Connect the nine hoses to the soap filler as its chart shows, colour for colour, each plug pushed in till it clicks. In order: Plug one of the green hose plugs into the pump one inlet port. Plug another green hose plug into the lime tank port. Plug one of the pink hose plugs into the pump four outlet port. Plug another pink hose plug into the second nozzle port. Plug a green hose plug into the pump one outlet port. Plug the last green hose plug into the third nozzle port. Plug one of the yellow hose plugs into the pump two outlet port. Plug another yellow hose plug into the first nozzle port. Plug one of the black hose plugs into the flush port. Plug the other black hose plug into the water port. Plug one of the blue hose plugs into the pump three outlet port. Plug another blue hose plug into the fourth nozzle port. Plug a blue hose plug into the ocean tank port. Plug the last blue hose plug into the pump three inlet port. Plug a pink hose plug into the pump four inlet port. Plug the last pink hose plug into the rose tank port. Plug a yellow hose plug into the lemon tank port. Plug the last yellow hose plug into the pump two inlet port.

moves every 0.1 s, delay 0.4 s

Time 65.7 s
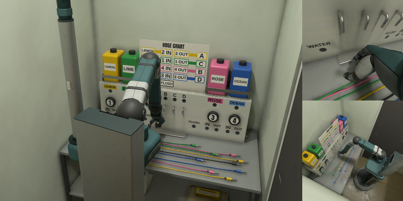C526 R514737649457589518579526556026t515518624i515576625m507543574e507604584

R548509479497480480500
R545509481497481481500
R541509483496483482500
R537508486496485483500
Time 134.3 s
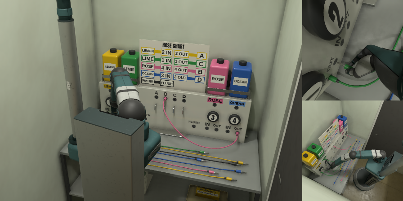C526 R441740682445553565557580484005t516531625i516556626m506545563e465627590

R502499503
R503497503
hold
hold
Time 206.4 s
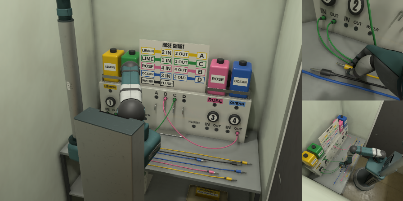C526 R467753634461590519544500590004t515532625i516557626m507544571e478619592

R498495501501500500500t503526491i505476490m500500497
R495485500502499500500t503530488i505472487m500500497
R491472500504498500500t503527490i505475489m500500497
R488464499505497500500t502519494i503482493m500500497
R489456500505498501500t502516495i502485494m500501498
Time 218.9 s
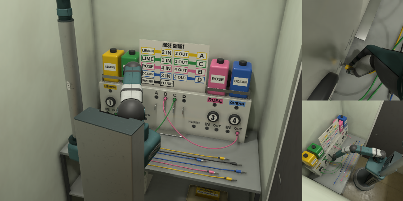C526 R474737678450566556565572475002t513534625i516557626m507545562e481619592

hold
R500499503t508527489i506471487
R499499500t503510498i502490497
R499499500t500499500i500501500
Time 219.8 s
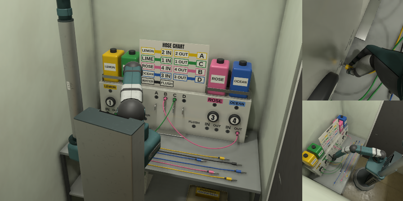C526 R474737678450565557565572475005t512533625i516560627m507545562e481619592

R497504496511507504500i500499500m500500503
R498504496510507504500t501501500
R499503497506505503500t501501500m500499504
R500501498
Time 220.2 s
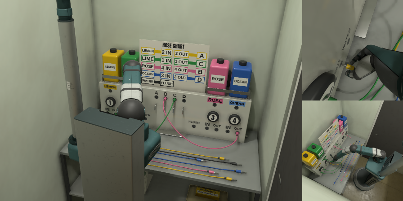C526 R473738677453554570560578480015t514527624i515568625m507544567e480617591

R500500500501500500500
Rm499500502
Rm499501502
R500500499t500504500i500495500
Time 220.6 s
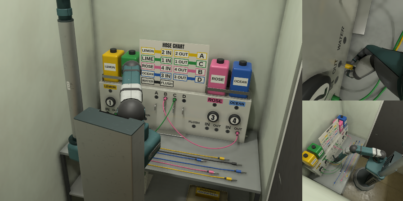C526 R472739676456546577555582483012t515528624i515566625m507543571e480618591

R499502498
R498504497t500504500i501495500
R498504498t500504500i500501500
Rt500504500
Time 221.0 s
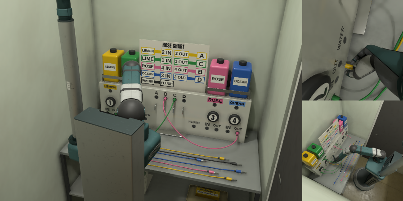C526 R472739676455545577555582484011t515529624i515565625m506543574e480618591

R500499500t500504500
R501497500t500504500
R501496501t500506498i501492498
R502496501t502520491i504476491m500500497
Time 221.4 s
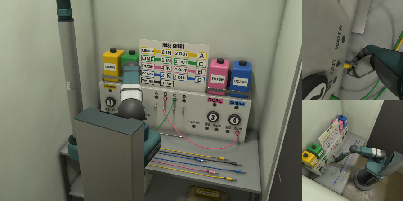C526 R472740676455545577555582484005t515534624i515564626m506544574e479619591

R502497502t504532483i507464482
R502498503t505535481i508463480m500500497
R501499504i507463480m500500497
R501500504m500500497
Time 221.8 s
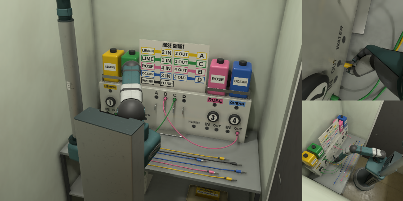C526 R472739676455545577555582484001t515537624i516562625m506544574e480618591

R501499504m500500497
R501499504m500500497
hold
Rm500500497
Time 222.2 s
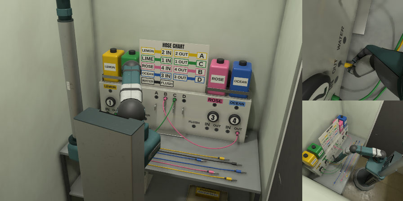C526 R472739676455546577555582483000t515538623i516562625m506544570e480618591

hold
R499498503m500500497
R498498503
R498498504
R500499506m500501499
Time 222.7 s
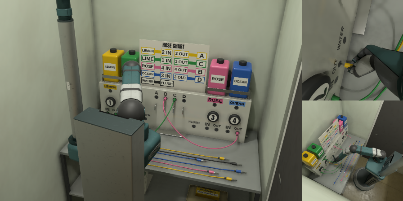C526 R472739676455546577555582483000t515538623i516562625m506544566e480618591

R501499506
R501499506
hold
hold
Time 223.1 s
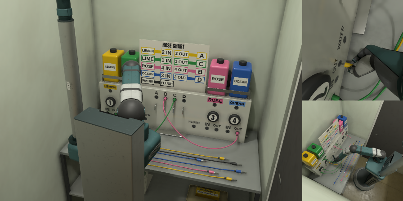C526 R472738677455546577555582483000t516538623i516562625m506544564e479618591

hold
R499498503
R498498502501499500500
R499498504
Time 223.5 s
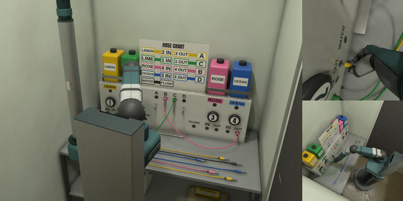C526 R472739677455546577555582483000t515538623i515562625m506545563e480618591

R500498506
R501498507
R501500505500500500500
hold
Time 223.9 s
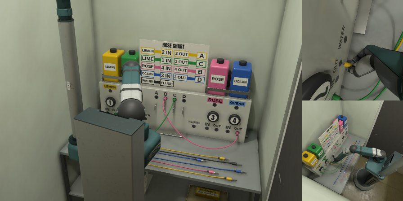C526 R472738677455546577555582484000t516538623i515562625m506545563e479618591

hold
R499498507
R499497511
R501495511
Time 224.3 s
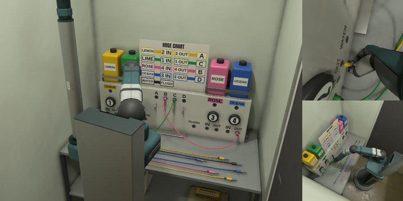C526 R472738678455546577555582483000t517538623i516562625m506545563e480619592

R503494511
R502496513
R500498514502499500500
R501498513
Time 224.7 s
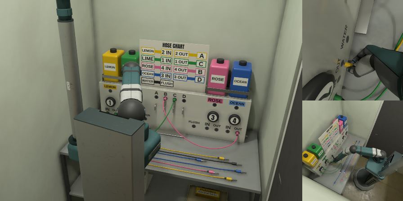C526 R472738679455546576555582483000t516539623i515562625m506545563e479619592

R503498511
R503498509501500500500
R502499508
R501499507
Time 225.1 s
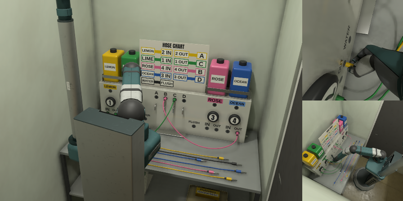C526 R472738681455546576556581483000t514540622i515563625m506545563e480620592

hold
hold
R500499503t503517493i504479492
R499499499t500501500i500499500
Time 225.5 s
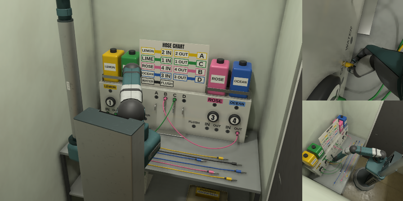C526 R473738682455547576556581483000t514539622i515563625m506545563e480621592

R499499498t500498500i500502500
R500498498t499496500i499504500
R503496495500499499500t500491500i500505499m500500502
R507493492499498498500t501489501i500504499m500501504
R510491491498497497500t501492501i500502500m500499507
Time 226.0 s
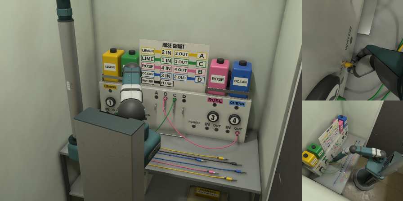C526 R473738682455546577556582483002t514538623i515565626m506545563e480620592

R511491492498497497500i500498500m500500506
R508494495
Rm500500502
Ri500499500m500500502
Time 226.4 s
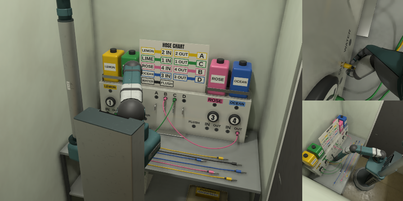C526 R475736679455548575558580484015t515528624i515570625m506545567e481616591

Rm500500502
R501498499t500503500i500496500m500499503
R509493494499497497500
R518487487498493494500i500495500
R525483477498489491500t500503500i500496500
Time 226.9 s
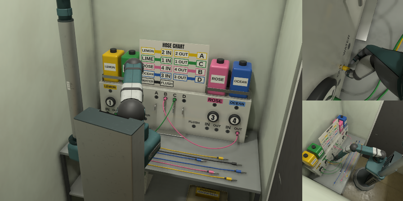C526 R477734678454549574559579484015t515527624i515568625m506544572e482614591

R526481468498486490500i500496500
R526482458497484488500t500503500i500495500
R525483450497482487500t500503500i500495500
R525485445496481487500i500495500
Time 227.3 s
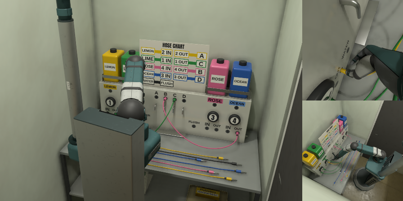C526 R483730672452554569566574488008t515530624i515563625m506543574e486608589

R526487444496480486500t500503501i500497500
R528490445496480486500t500503501
R532493448495479485500t500504500
R539496453495479484500t500503499i500497499
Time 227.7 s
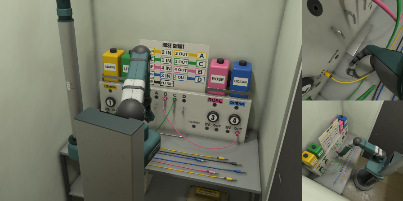C526 R494723653447565554579561504002t515533624i516557626m506543574e493593583

R545499459494478484500t500502500i500499500
R551503466494478483500i500501500
R556506472494479483500
R559508477494479483500i500501500
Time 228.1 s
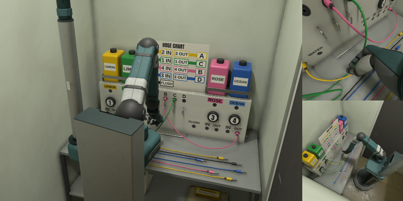C526 R508720631450579535586544526000t515537624i516555625m506543574e502584576

R560509480494479482500
R560511481495479482500
R560512482495480481500
R559514481495480480500
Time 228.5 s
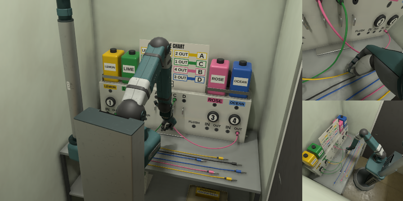C526 R530723619463592515583526549000t515538625i516556625m506543574e516584571

R558515481494480479500
R556515481494481479500
R554515481494483479500
R550515481493485480500
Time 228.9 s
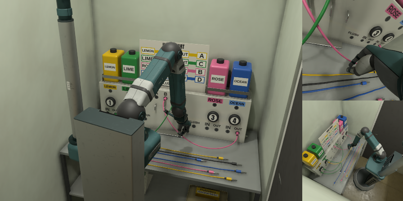C526 R555728611486599501571509570000t515538625i516556625m506543574e528590567

R546515482493486481500
R541515484493488482500
R536515485493489484500
R532514486493490486500
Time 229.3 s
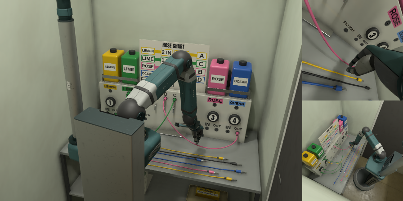C526 R578734604516598492552498585000t515538625i516556625m506543574e539598563

R529513488494492487500
R525513490495493489500
R520513492495494491500
R515513494496496493500
